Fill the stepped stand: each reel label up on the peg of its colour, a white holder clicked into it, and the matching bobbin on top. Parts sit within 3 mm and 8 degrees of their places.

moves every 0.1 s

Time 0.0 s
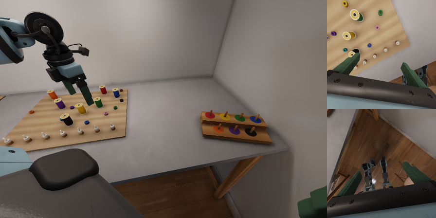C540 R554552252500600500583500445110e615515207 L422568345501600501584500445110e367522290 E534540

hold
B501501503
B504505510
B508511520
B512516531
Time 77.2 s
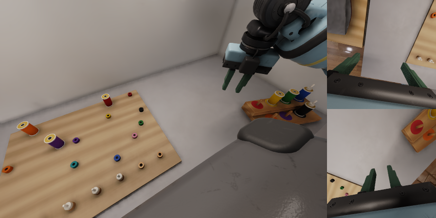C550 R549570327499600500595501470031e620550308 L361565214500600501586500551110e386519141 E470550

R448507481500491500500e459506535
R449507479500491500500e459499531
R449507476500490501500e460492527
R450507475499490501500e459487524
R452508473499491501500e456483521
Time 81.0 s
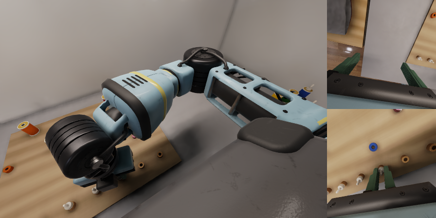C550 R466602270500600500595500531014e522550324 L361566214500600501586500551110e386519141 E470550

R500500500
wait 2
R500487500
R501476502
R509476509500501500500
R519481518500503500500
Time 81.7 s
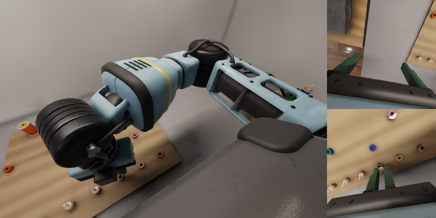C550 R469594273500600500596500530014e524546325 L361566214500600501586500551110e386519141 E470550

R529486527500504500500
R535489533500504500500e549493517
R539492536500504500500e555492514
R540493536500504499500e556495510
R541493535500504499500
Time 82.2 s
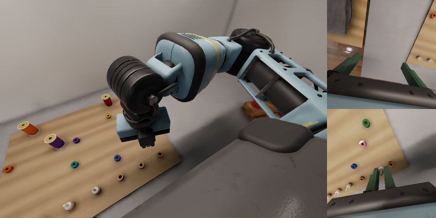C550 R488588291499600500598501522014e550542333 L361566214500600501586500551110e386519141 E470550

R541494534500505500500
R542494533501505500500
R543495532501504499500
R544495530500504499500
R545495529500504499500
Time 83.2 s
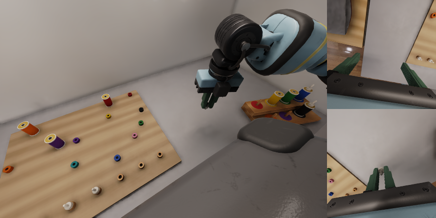C550 R537582322499600500600501506014e611543316 L361566214500600501586500551110e386519141 E470550

R549495520500504499500
R550495518500505500500
R551495517500505500500
R551495515500504499500
R551494515500504499500
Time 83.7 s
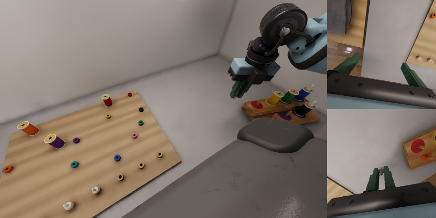C550 R564580332498600500600502498014e630542296 L361566214500600501586500551110e386519141 E470550

R552494513500504499500e520502468
R552494512500505500500
R552494511501505500500
R552493510501504499500
R552493509500504499500
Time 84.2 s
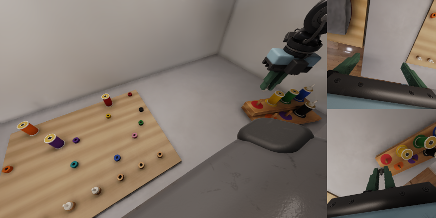C550 R592576338498600500599502490014e638542279 L361565214500600501586500551110e386519141 E470550

R553493508500505499500e507501480
R553493508500505500500e505496483
R552495507500504500500e504489484
R549499506500504499500e503488486
R543504506500504499500e502494490
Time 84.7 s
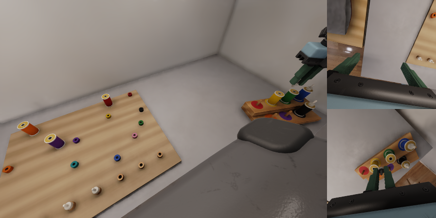C550 R620574342498600500598502482014e641539270 L361566214500600501586500551110e386519141 E470550

R529510504500503499500
R514513502
R505509500
R501504500
R500501500
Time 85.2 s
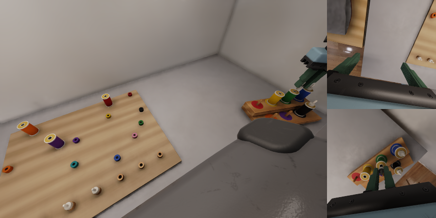C550 R626578343498600500598502480014e642538268 L361565214500600501586500551110e386519141 E470550

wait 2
R500501500
R499504500
R499505500
R500506500
R500506500
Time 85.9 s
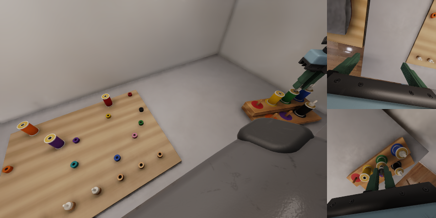C550 R626580343498600500598502480014e642538268 L361565214500600501586500551110e386519141 E470550

R500506500
R500505500
R500506500
R500507500
R500508500
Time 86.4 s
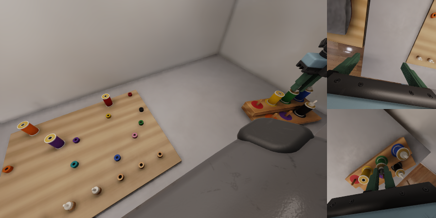C550 R626583343498600500598502480014e642538267 L361565214500600501586500551110e386519141 E470550

R500508500
R500509500
R500509500
R500510500
R500501501
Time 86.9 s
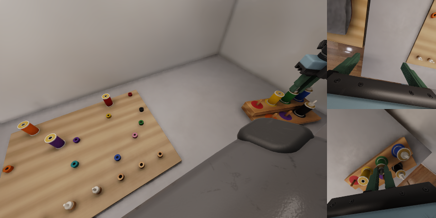C550 R626584343499600501598502480014e642538267 L361566214500600501586500551110e387519141 E470550

hold
R500501500
hold
hold
hold
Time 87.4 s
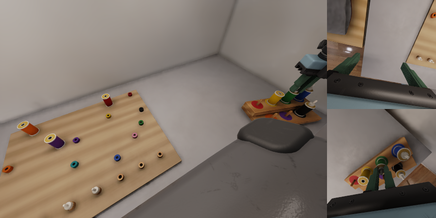C550 R626584343498600500598502480014e642538267 L361565214500600501586500551110e386519141 E470550

R500501500500500500516
hold
hold
hold
R500497500
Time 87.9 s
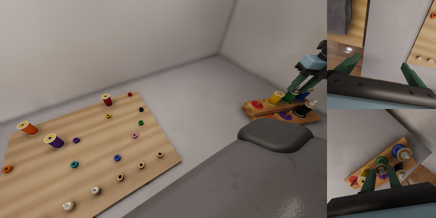C550 R626584343499600500598501480030e642538267 L361565214500600501586500551110e386519141 E470550

R500488500
R499476500
R497463500
R493455500e497487507
R484454498500498500500e495478509
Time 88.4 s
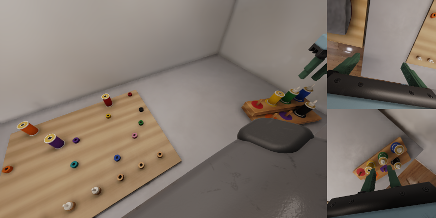C550 R624567342498600500598502480030e641535269 L361565214500600501586500551110e386519141 E470550

R472460496500496500500e495477506
R459475494500495500500e494477507
R450491493500495500500e494477504
R447503492500495500500e493477504
R446509491500495500500e493484509
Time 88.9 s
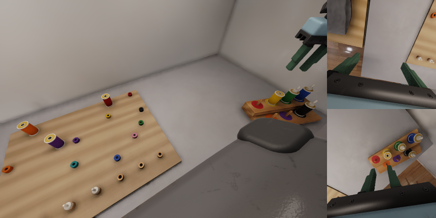C550 R600559338499600500599501489030e638522272 L361565214500600501586500551110e386519141 E470550

R445512490500495501500e494498517
R445512490500495501500
R446511490500496501500
R447510490500496501500e488537544
R458507491500496501500
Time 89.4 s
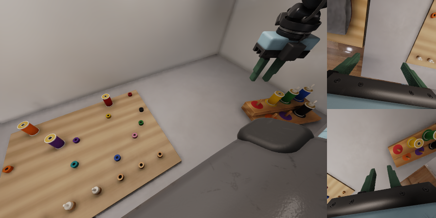C550 R571564333499600500600501498030e633530288 L361566214500600501586500551110e386519141 E470550

R469505493
R475504494500498500500
R475504494500498500500e481528528 Le500501500
R469506492500497500500e480514526
R460506488499496500500e474510530
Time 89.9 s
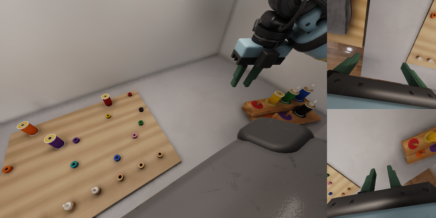C550 R556567328499600501600501503030e623546304 L361565214500600501586500551110e386519141 E470550

R453507485499496501500e467509533
R450507483500496501500e465505532
R449508481500495501500e461496530
R449508479500495500500e460489528
R450507477499495500500e459485525
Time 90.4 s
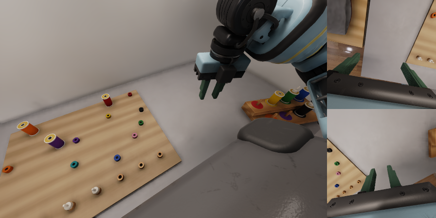C550 R529571318500600501599500511030e603546322 L361566214500600501586500551110e386519141 E470550

R450507476499495501500e457483522
R451508474500495501500e455480519
R452507472500495501500e451485517
R453506471499495501500e447492514
R454508470499495500500e442499511
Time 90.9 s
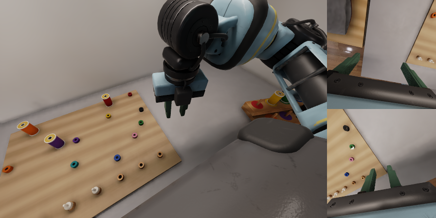C550 R503574303500600500598500520030e576538332 L361565214500600501586500551110e386519141 E470550

R455509469500495500500e440498506
R455509468500495501500
R456508467499495501500
R457509466499495501500
R458509465500496501500
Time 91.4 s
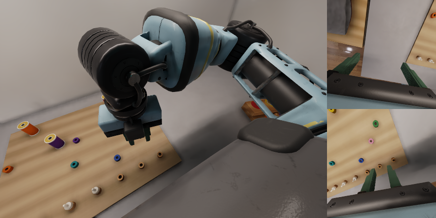C550 R480579285500600500596500529030e544538332 L361566214500600501586500551110e386519141 E470550

R458510465500496500500e446499485
R458510465500495500500
R459512466500495501500
R462515467500495501500
R465521470500495500500
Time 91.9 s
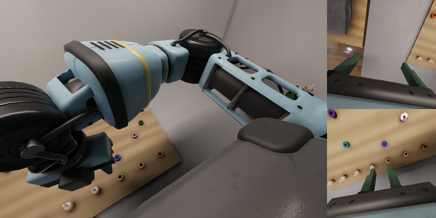C550 R458586267501600501593499537030e516539321 L361565214500600501586500551110e386519141 E470550

R473522476500496500500
R485520487499497501500
R494515495
R498508499
hold
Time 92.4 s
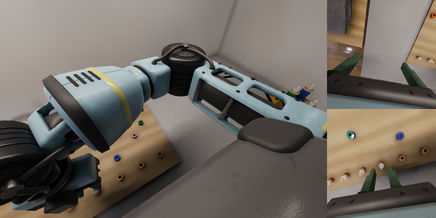C550 R452594261500600500592500540030e508544315 L361565214500600501586500551110e386519141 E470550

hold
hold
hold
R500507501
R500515501
R500517500
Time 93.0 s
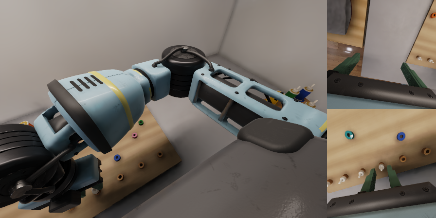C550 R452597262500600500592500540030e508546315 L361565214500600501586500551110e386519141 E470550

R500514500
R501510500
R500505500
hold
R500500500
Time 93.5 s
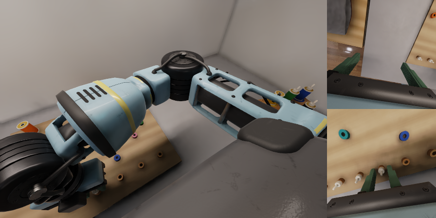C550 R452602262500600500592500540030e508548315 L361565214500600501586500551110e386519141 E470550

R500500500500500500470
hold
R500500500
hold
hold
hold
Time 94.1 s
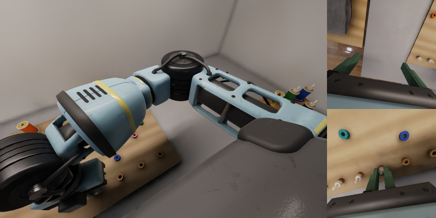C550 R452602262500600500592500540014e508548315 L361565214500600501586500551110e386519141 E470550

R500487500
R501476502
R509475509501501500500
R519481517500503500500
R530486526500504500500
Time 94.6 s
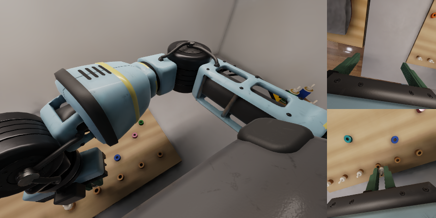C550 R456592265500600500592500538014e513543319 L361565214500600501586500551110e386519141 E470550

R537489532500504499500
R540491535500504499500e548494524
R540493535500504500500e551495521
R541493534500504500500e554497518
R541494534500504499500
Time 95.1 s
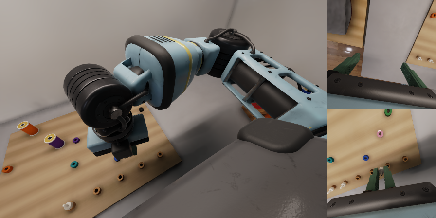C550 R477587283499600500595501531014e539541330 L361565214500600501586500551110e386519141 E470550

R542494534500504499500
R542494533500504499500
R543494532501504500500
R544495531501504500500
R544495529500504499500e558496492
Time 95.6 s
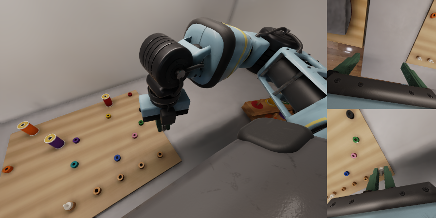C550 R500584301499600500597501524014e570542333 L361566214500600501586500551110e386519141 E470550

R545495528500504499500
R545495528500504500500
R546495527500504500500
R548495525500504499500
R549495523500504499500
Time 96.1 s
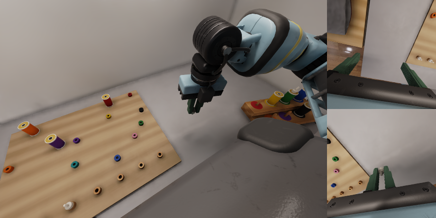C550 R525582316499600500599501517014e601543323 L361566214500600501586500551110e386520141 E470550

R549495521501504499500
R549494520501504500500
R550495518500504500500
R551495517500505499500
R551495516500505499500
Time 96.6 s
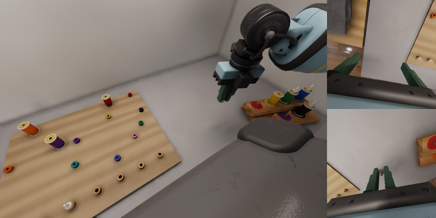C550 R552579327499600500600501509014e624542304 L361566214500600501586500551110e386520141 E470550

R551494515500504499500
R551494513500504500500e524502465
R552494512500504500500e519504467
R552493511500504499500e516504470
R552493511500504499500e513501472
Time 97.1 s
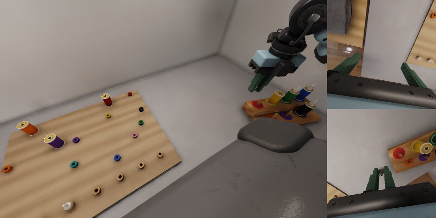C550 R580575334499600500600501502014e636542285 L361565214500600501586500551110e386519141 E470550

R552494510501504499500e510501475
R552495509500504499500
R549500508500504500500e507495478
R544505507500504500500
R529510504501503499500
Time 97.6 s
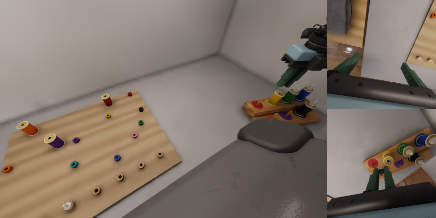C550 R606575339498600500600502494014e641541273 L361565214500600501586500551110e386519141 E470550

R514512502
R505509501
R501504501
hold
hold
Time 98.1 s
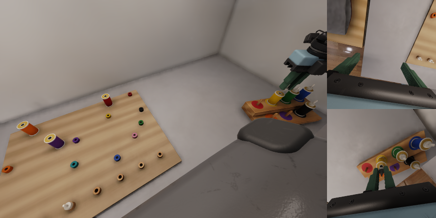C550 R610578340499600501600501493014e641541270 L361565214500600501586500551110e386519141 E470550

hold
R500501500
R500504500
R500506499
R499506499
R499505500
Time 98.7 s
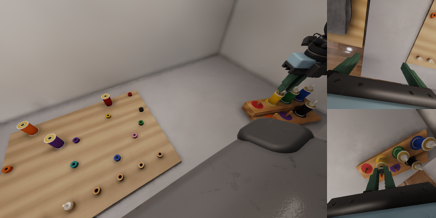C550 R610581339499600501600501493014e641541270 L361565214500600501586500551110e386519141 E470550

R500505500
R500506500
R500506500
R500507500
R500507500
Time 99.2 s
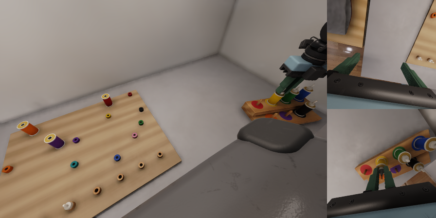C550 R610583340499600501600501493014e642541269 L361565214500600501586500551110e386519141 E470550

R500507500
R500507500
R500508500
R500510500
R500501500
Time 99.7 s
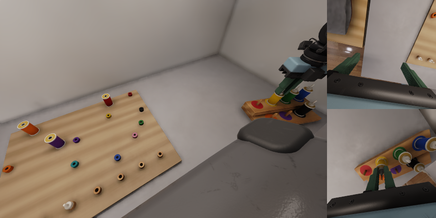C550 R610584340499600501600501493014e642541269 L361565214500600501586500551110e386519141 E470550

hold
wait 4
R500500500
hold
hold
hold
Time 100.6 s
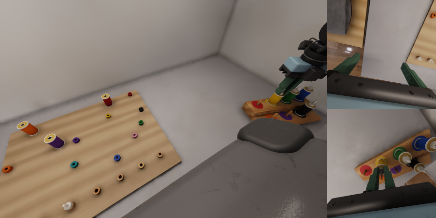C550 R610584340499600501600501493014e642540269 L361565214500600501586500551110e386519141 E470550

R500500500500500500516
hold
hold
hold
R500497500
R500486500
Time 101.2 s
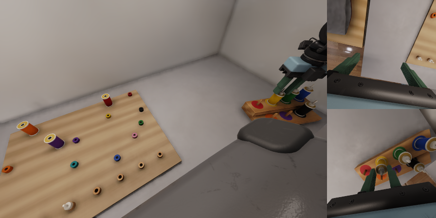C550 R610583339499600501600501493030e641540269 L361565214500600501586500551110e386519141 E470550

R499474500
R495462500
R488455500e495488515
R476457500e493483519
R462468500e491485523
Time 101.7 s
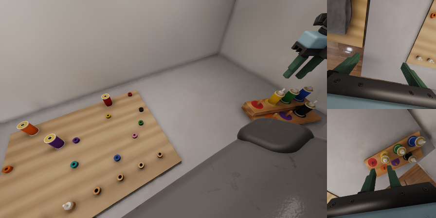C550 R604564339499600501600501493030e639536275 L361565214500600501586500551110e386519141 E470550

R451484499e489491527
R446498499499500500504e487498531
R446507499e485510535
R446513498
R446515498
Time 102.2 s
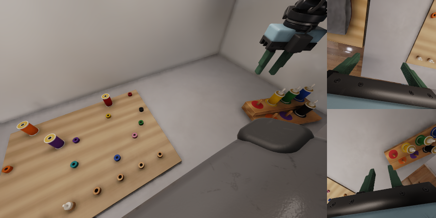C550 R577562338499600500600501493034e632538293 L361565214500600501586500551110e386519141 E470550

R446516499
R447516499500501501500e469524539
R447516499e466518536
R447515498e464512533
R446515498e462507531
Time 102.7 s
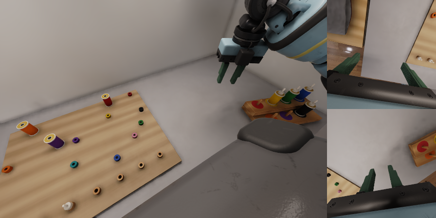C550 R548570337499600500600501492034e614549314 L361565214500600501586500551110e386519141 E470550

R447515498e463501527
R447516498e464496524
R447515499499499501500e464488521
R447515499e460490520
R447515499500500501500e457497518
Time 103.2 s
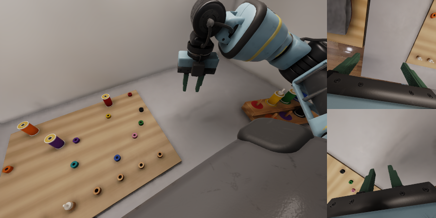C550 R519578336500600499600500493034e593547327 L361565214500600501586500551110e386519141 E470550

R447516498e453504516
R447515499e451506513
R447517499e452508509
R448517498e452507506
R450520498
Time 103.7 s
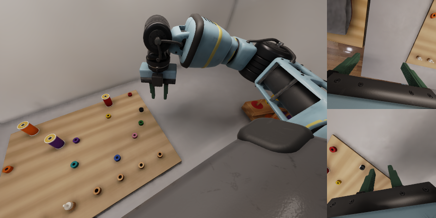C550 R490587335500600499600500492034e566550333 L361565214499600501586500551110e386519141 E470550

R454523498
R462523499
R477521500
R489516500
R496509500
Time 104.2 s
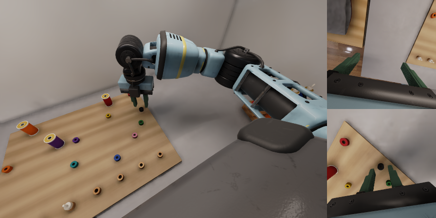C550 R474598334500600499600500492034e551554332 L361565214500600501586500551110e386519141 E470550

hold
hold
R500509500
R500516500
R501514500
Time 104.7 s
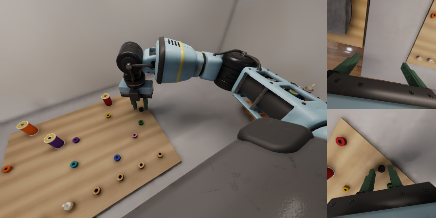C550 R473602334499600499600501492034e551556332 L361565214500600501586500551110e386519141 E470550

R500507501
R500503500
hold
R500500500500500500466
hold
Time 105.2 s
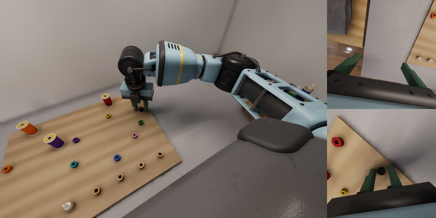C550 R473604334499600499600501492026e551557332 L361565214500600501586500551110e386519141 E470550

hold
hold
hold
hold
R500491500
R502483500
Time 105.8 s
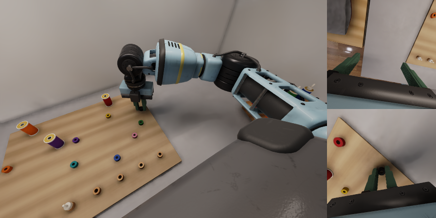C550 R473602334499600499600501492019e551557332 L361565214500600501586500551110e386519141 E470550

R514480499500501500500
R530482499500502500500
R544485499499502500500
R552487498499502500500
R555489498500503499500
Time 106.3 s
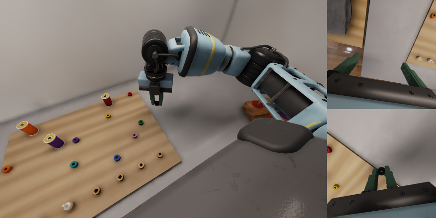C550 R493593334498600499599501489019e568553332 L361565214500600501586500551110e386519141 E470550

R556490498500503499500
R556490497499502499500
R557490498500502500500e556490482
R557490498500503500500
R556490498
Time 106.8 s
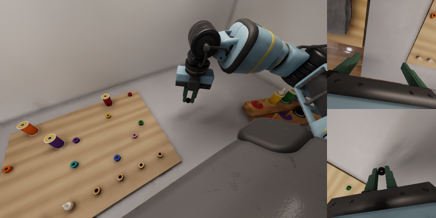C550 R524588333498600500599502484019e597549324 L361565214500600501586500551110e386519141 E470550

R556491498499502499500
R556491498500503499500
R556490498500503499500
R556490498500502499500
R556490498500502500500
